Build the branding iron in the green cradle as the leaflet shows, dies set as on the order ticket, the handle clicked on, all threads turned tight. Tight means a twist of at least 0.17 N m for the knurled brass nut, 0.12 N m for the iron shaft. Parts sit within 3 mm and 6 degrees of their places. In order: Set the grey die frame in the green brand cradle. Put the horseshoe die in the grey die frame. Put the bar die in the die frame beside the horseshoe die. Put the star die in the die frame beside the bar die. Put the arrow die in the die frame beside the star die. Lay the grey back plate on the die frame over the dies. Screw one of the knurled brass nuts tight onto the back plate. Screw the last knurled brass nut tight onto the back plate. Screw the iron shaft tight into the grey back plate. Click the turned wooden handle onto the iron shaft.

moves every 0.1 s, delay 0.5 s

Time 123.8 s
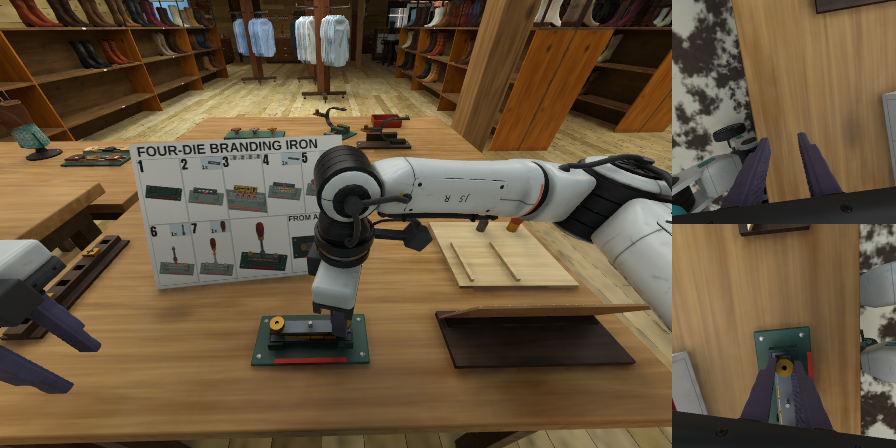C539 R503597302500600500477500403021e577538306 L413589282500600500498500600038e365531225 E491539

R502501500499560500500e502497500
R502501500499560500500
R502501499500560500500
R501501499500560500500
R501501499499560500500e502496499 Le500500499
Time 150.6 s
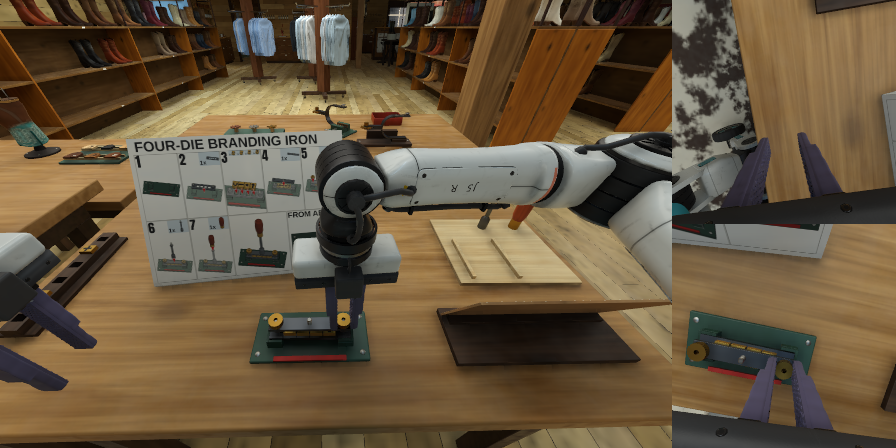C539 R504596301500600500600500508021e578532306 L413586282500600500498500600038e365530225 E491539

hold
R500500500500525500500
R500500500500545500500
R500500500500535500500
hold
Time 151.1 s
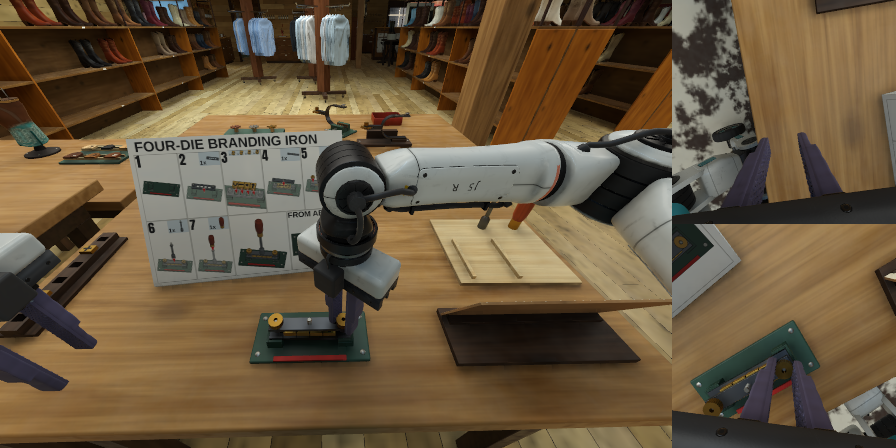C539 R504596301500600500578500438021e578531306 L413586282500600500498500600038e365530225 E491539

hold
hold
R500500500500501500511
hold
hold
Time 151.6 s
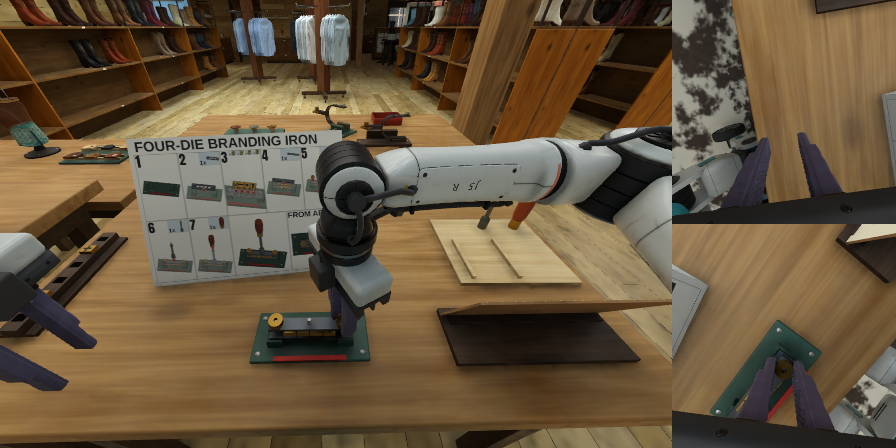C539 R504596301500600500549500413023e578530306 L413586282500600500498500600038e365530225 E491539

hold
hold
hold
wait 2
R500489500500499500500
R500479500500494500500
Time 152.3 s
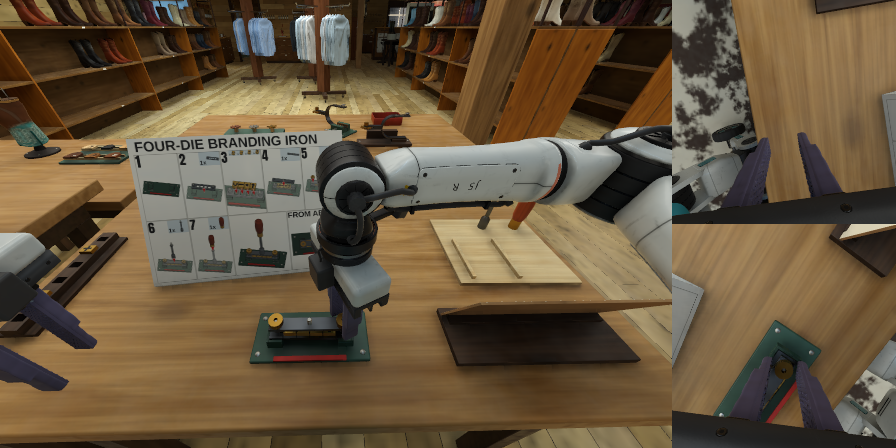C539 R504596301500600500544500410034e578530306 L413586282500600500498500600038e365530225 E491539

R500477500500479500500
R500481499499467500500
R500489500500475500500
R500496500
hold
R500500500
B500500501
